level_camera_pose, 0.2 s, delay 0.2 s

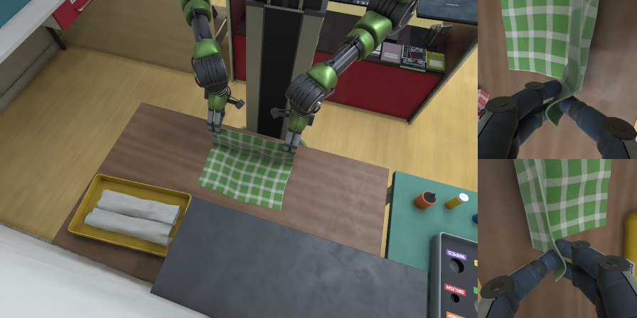R -93 785 549, -12 92 -38, -31 -40 -87, 0, tips 0 -5 146, 12 5 147, -12 3 147. L 145 785 467, -14 92 -37, 31 39 86, 0, tips 0 6 146, 12 -4 147, -12 -4 147. Base. Camera 902, -2 88 48, 100 2 0
R477696387488592462469460413000t500500500i500500500m500500500 L536696367486592463531539586000t500500500i500500500m500500500 B500500500

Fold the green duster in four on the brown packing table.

R472697376490595472468470410000t500523487i500481490m500482491 L532697356490595472532530590000t500477487i500520490m500518490
